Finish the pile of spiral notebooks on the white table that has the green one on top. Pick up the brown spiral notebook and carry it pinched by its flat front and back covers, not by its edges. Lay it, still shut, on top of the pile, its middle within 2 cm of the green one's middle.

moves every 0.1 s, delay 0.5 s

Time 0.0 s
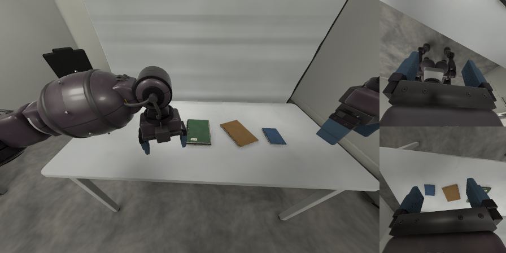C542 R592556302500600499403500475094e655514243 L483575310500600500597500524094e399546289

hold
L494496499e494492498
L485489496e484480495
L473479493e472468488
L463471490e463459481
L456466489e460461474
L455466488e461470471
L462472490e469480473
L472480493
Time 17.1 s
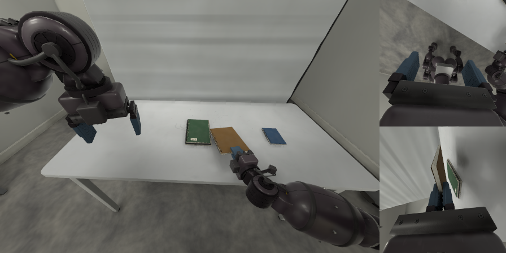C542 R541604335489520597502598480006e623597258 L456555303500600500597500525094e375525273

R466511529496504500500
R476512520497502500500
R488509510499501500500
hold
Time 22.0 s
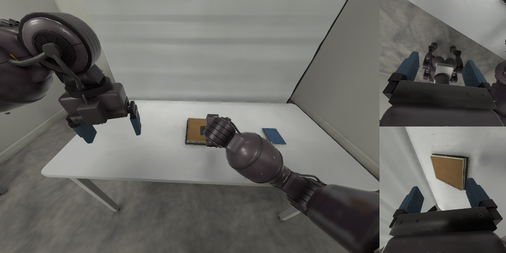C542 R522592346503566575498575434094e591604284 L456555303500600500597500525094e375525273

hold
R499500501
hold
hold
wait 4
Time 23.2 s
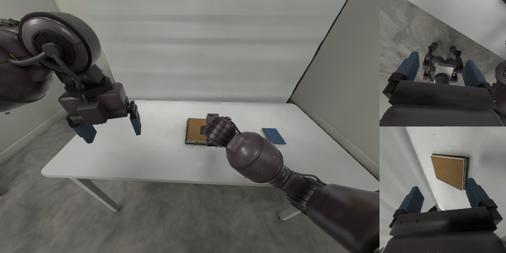C542 R522592346503566575498575434094e591604285 L456555303500600500597500525094e375525273

hold
hold
hold
hold
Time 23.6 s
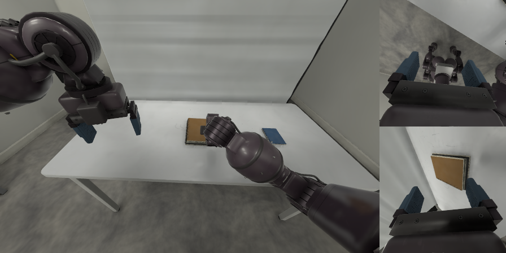C542 R522592346503566575498575434094e591604285 L456555303500600500597500525094e375525273

done
